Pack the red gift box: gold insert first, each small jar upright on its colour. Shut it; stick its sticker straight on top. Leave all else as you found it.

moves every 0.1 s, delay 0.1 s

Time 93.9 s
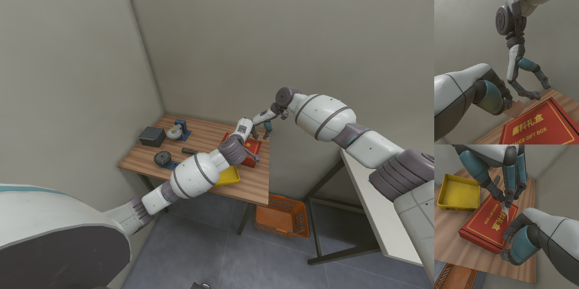C546 R564639400519598492411521541025t521536653i530581655m506581654e618576293 L537624394513575565471566430000t522452653i530437654m506437654e424645297 E522546

L500509497507509503500
L499512497509512504500
L498512497509512504500t502494498i499506498
L499514497507511503500i499507498
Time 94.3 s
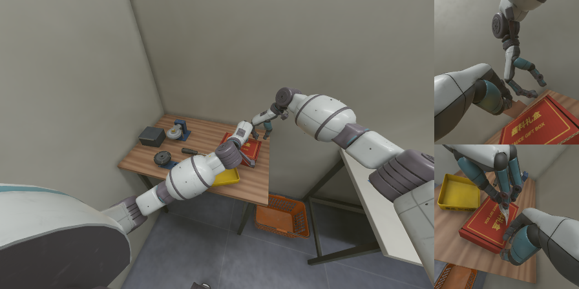C546 R564639400519598492411521541025t521536653i530581655m506581654e618576293 L537626393516570570462569439000t522451653i530437654m506437654e417643296 E522546

L499516496505509502500i500506498
L498517494503505501500t502495498
L496517490t502495499i500504499
L495517487e493504485
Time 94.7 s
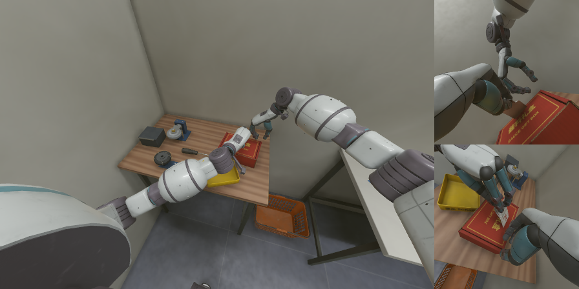C546 R564639400519598492411521541025t521536653i530581655m506581654e618576293 L537632391522565573452572450000t522452653i530437655m506437654e409642293 E522546

L494517487
L495517489
L496518491
L498512495
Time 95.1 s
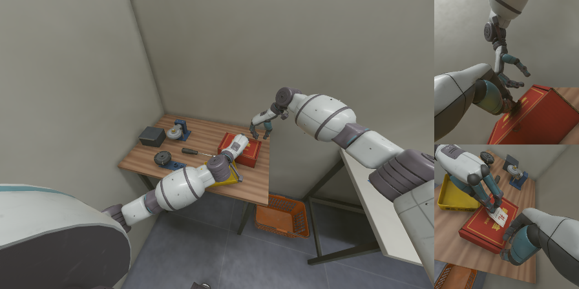C546 R564639400519598492411521541025t521536653i530581655m506581654e618576294 L535639387523565573452573450000t522452653i530437655m506437654e406644287 E522546

L499505498
hold
hold
hold
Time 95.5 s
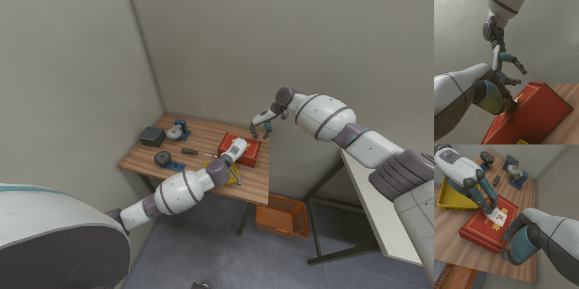C546 R564639400519598492411521541025t521536653i530581655m506581654e618576294 L534642385522565573452573450000t522452653i530437655m506437654e406645284 E522546

hold
R486501500 Lt502493498i499506498
R470502501 Lt503492497i499506497
R456503501
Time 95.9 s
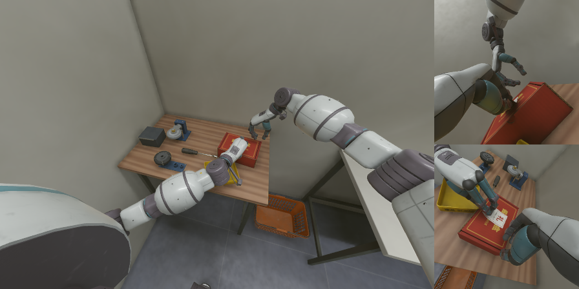C546 R561640400519598492411521541025t521536653i530581655m506581654e617576294 L534642385522565573452573450000t521452653i530437655m506437654e406645284 E522546

R454505502e481501513 Lt503493498
R465511501 Lt502496499i500505498
R481515501 L500500500
R493516500
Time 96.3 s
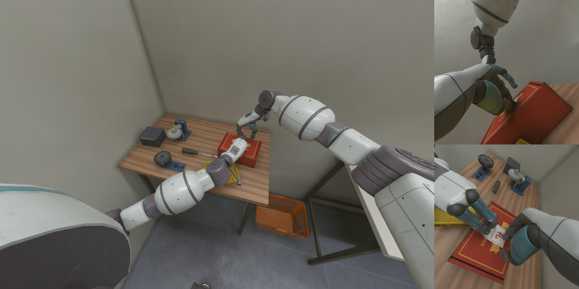C546 R545644401519598491411521541025t521536653i530581655m506581654e609578299 L534642385522565573452573450000t522451653i530436655m506437654e406645284 E522546

R497512500
hold
R501506499
hold
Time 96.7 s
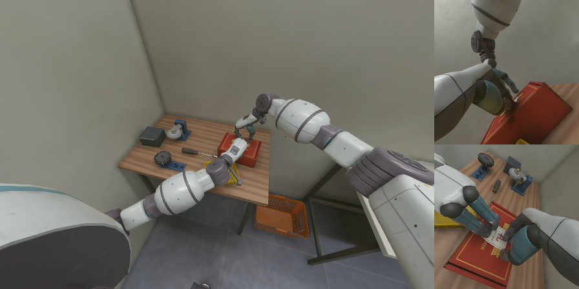C546 R543646401518598492411520541023t521536653i530577654m506581654e608579299 L534642385522565573452573450000t522451653i530437655m506437654e406645284 E522546

Ri500504501
Ri500505501 Lt502497499i500504499
Ri500506501 Lt501499500i500501500m500501500
Ri500507502 Lt500501500i500499500m500499500
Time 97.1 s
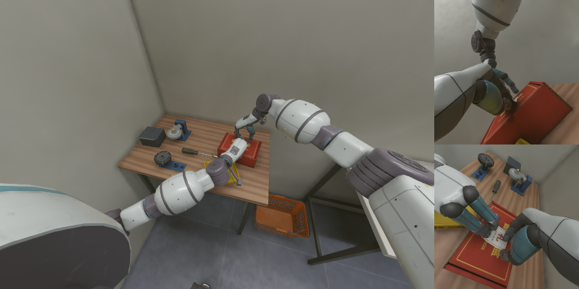C546 R543646401518598492411520541023t521535653i530577653m506581654e608580299 L534642385522565573452573450000t522452653i530436655m506437654e406645284 E522546

hold
Ri501508503m500500501 Lt500501500i500499500m500498500
Lt500502500i500499500
Ri501509502 Lt500504500i500497500m500497500
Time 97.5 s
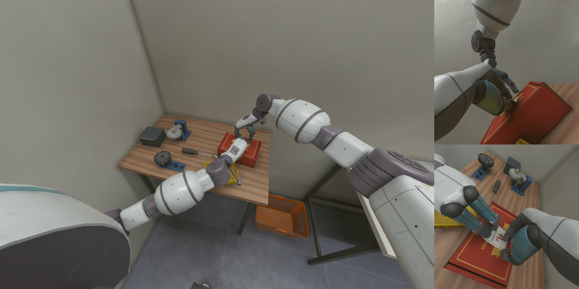C546 R543646401518598492411520541023t521535653i530578654m506581655e608580299 L534642385522565573452573450000t521452653i530435655m506435654e406645284 E522546

Lt500509500i500491500m500491500
Ri500509502 Lt500511500i500490499m500491500
Ri500510502m500500499 Lt500511501i500493500
Lt499508500m500497500
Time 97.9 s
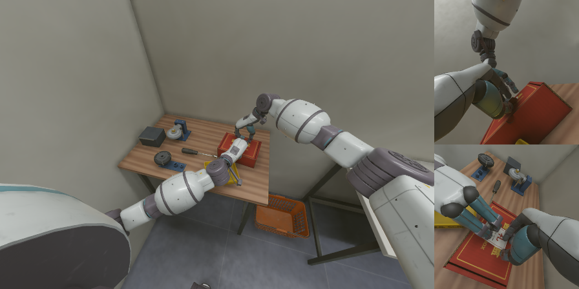C546 R543646401518598492411520541024t521535653i530578654m506580655e608580299 L534643385522565573452573450013t522461652i530427654m506427654e406645284 E522546

Ri500510502 Lt499507501
Ri500510502 Lt499506501
hold
Ri500510503m500500501
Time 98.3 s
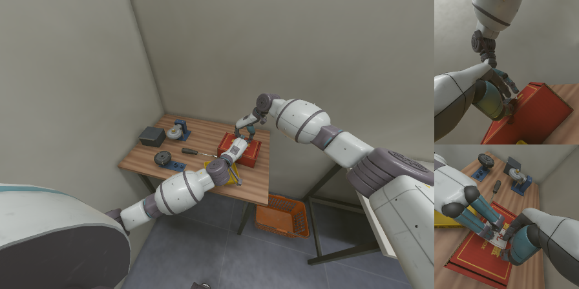C546 R543646401518598492411520541024t521535653i530579654m506580654e608580299 L534642386523565573452573450017t522463653i530425655m506425654e406645284 E522546

Ri501511503 Lt499504501
hold
hold
Ri500511502 L499500499t499503502
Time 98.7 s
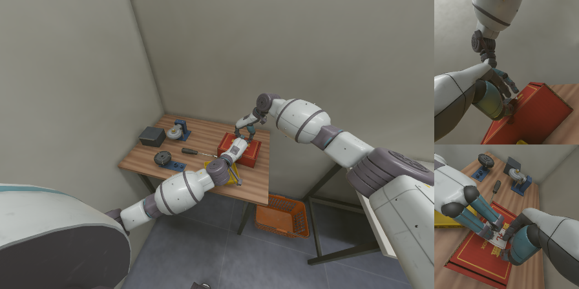C546 R543646401518598492411520541024t521535653i530579655m506581655e608580299 L534642386523565573452573450017t521463653i530425655m506425654e406645284 E522546

L498499496
R501507501i500512502 L495498491
L493498486
L492499483t500501500
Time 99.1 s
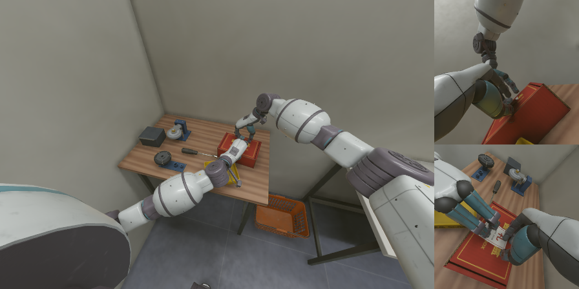C546 R543646401518598492411520541024t521535653i530579655m506581655e608580299 L533641382523565573452573450019t520465654i530425655m506425654e405645283 E522546

L490498484t501498499e487497490
R501501500i500513502 L480493492t501496499e477490496
R501496499 L468486503t501495499e467482502
R498494494 L456482511e457473505
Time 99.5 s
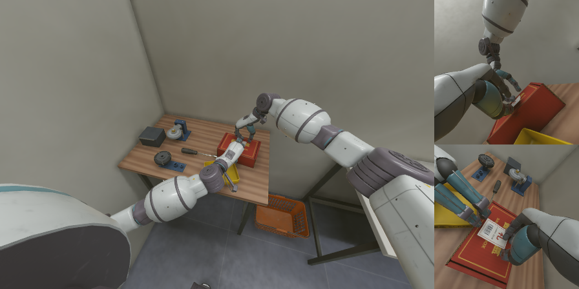C546 R543645401518598491411520541027t521535653i530584656m506581655e608579299 L526639377522565573452573450017t521463654i530425655m506425654e398644279 E522546

R494493488i500505500 L450478515t500497500e453466506
R493497484i500494499 L448477518t500498500e452462506
R493504483i500490499 L451479519e456461506
R497512489i500490499 L458482519e463464505
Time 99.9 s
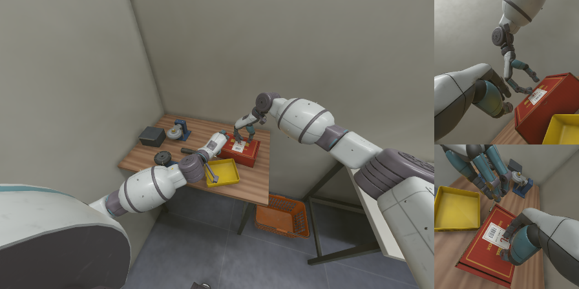C546 R541643396519598492411521541029t521535653i530588656m506581655e612578297 L507630383523565573452573451014t522460654i530425655m506425654e380631281 E522546

R499513497 L466485517
R500511500 L480492510
hold
R502501499i500502500
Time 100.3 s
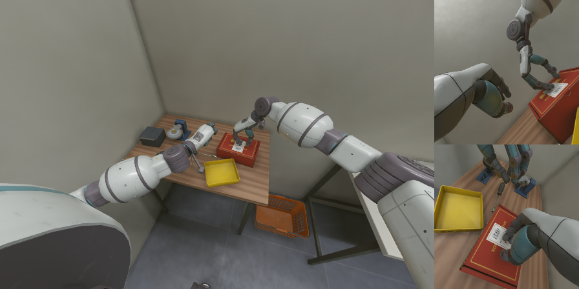C546 R541646394519598492411520541023t521535653i530578654m506580655e613581296 L495625389523565573452573450013t522459653i530425655m506425654e368618283 E522546

R502495498
R499492493i500503500
R494492487i500501500
R492498483
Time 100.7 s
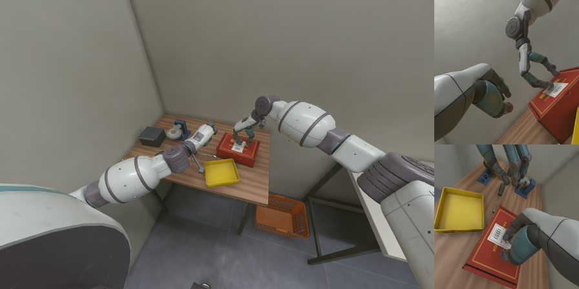C546 R540644392519598492411521541025t521535653i530581654m506580655e613580295 L495625388523565573452573450013t522459653i530425655m506425654e368618282 E522546

R493504484
R496510490i500499500
R499513496e501503499
R500511500
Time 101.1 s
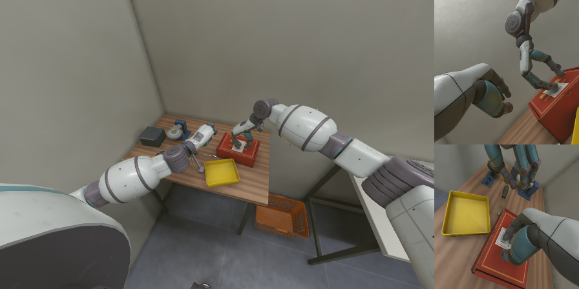C546 R538645387519598492411521541025t521535653i530580654m506580655e616581293 L495625388523565573452573450013t522459653i530425655m506425654e368619282 E522546

hold
R501506500i500502501
Ri500503501m500501500
Ri500504501
Rm500502500
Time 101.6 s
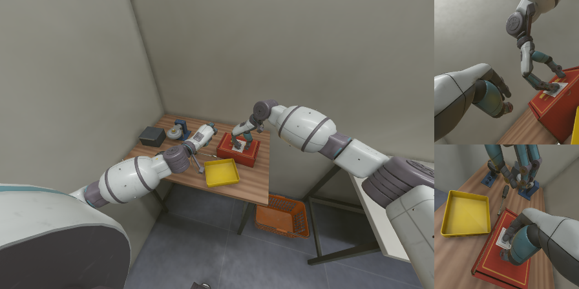C546 R538646387518598492411520541023t521535653i530578654m506580654e616581293 L495625388523565573452573450013t522459653i530425655m506425654e368619282 E522546

Ri500505502
hold
Ri500506502 L500501501
L500501502
Ri500507502m500499501
Rm500499500
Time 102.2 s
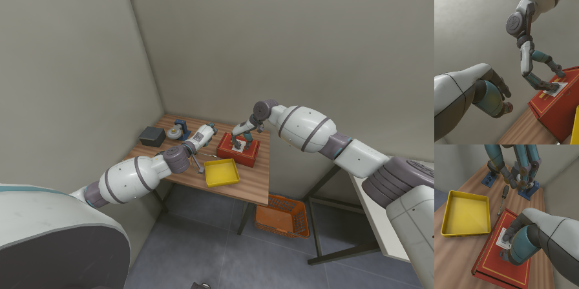C546 R538646387518598492411520541024t521535653i530578654m506581654e616581293 L495625389523565573452573450013t522459653i530425655m506425654e368619282 E522546

Ri500508502
hold
R504498498t500496500i500513501m500504500 Lt500503500i500497500m500496501
R509483495t500493500i500518501m500508500 Lt500506500i500493500m500493501
R519470490t500491500i501520500m500510500 Lt500510500i500490500m500490500
R532464483i500506499 Lt500510500i500490500m500491500
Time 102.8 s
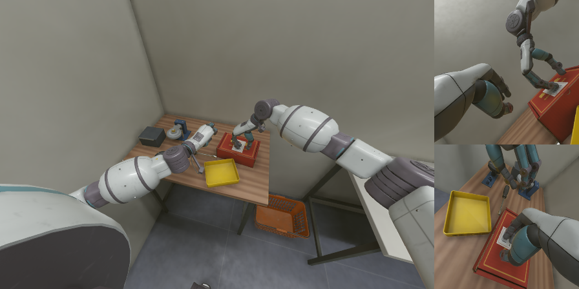C546 R539644385519598491411521541034t521532653i530589655m506584654e618580291 L495625388523565573452572450019t521462653i530423655m506422655e368618282 E522546

R542469476i500497499e535483474
R546472473i500493500e537484470 Lm500497500
R543475476i500495500e533486471
R537480479
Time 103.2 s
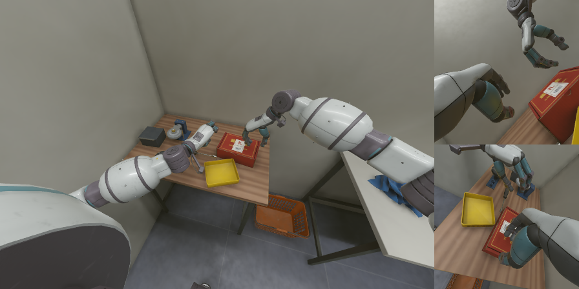C546 R556628376519598493411520541045t521526653i530592655m506591654e635573279 L495625389523564573452573451038t521471653i530413655m506413655e368619283 E522546

R525486486i500499500
R512492494
hold
hold
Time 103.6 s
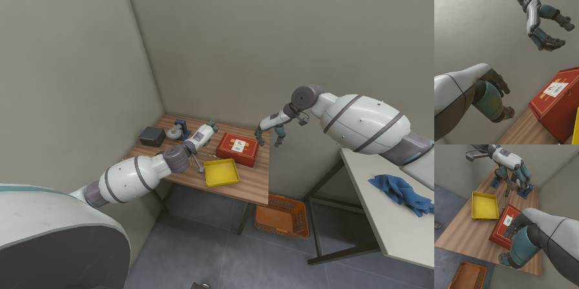C546 R565623371519598492411520541044t521526653i530590655m506591654e640571274 L495625389523565573452573450038t521471653i530413655m506413655e368619282 E522546

hold
R500501500
hold
R500502499 L500500499
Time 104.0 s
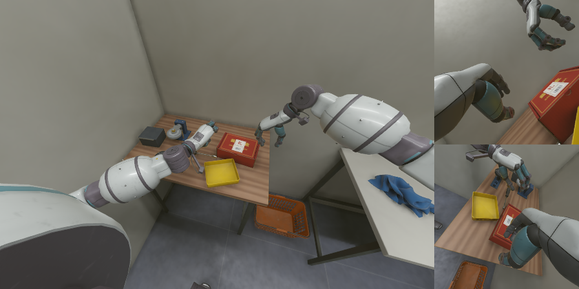C546 R565624371519598492411521541044t521526653i530590655m506591654e639571274 L495625389523565573452573450038t521471653i530413655m506413655e368619282 E522546

L500501499
L500501499
hold
hold
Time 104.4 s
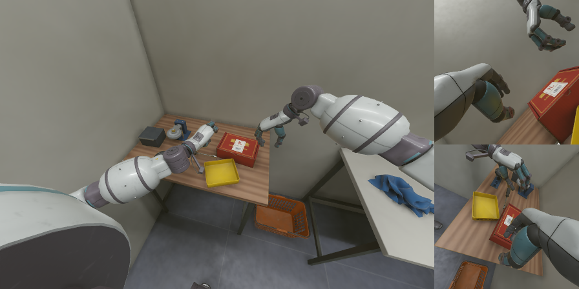C546 R565624371519598492411521541044t521526653i530590655m506591654e640571274 L495625388523565573452573450038t521471653i530413655m506413655e368619282 E522546

hold
hold
hold
hold
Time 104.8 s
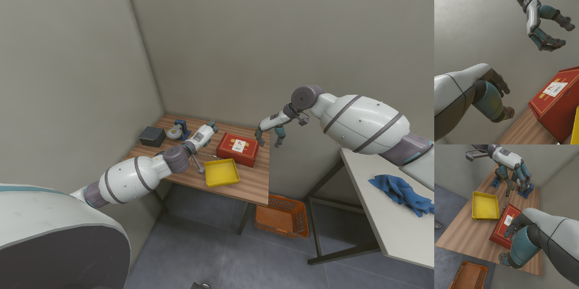C546 R565624371519598492411521541044t521526653i530590655m506591654e640571274 L495625388523565573452573450038t521471653i530413655m506413655e368619282 E522546

hold
hold
hold
hold
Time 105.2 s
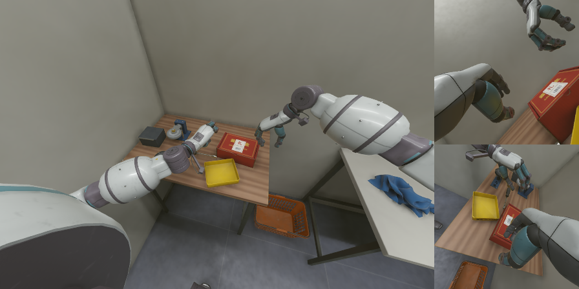C546 R565624371519598492411521541044t521526653i530590655m506591654e640571274 L495625388523565573452573450038t521471653i530413655m506413655e368619282 E522546

done
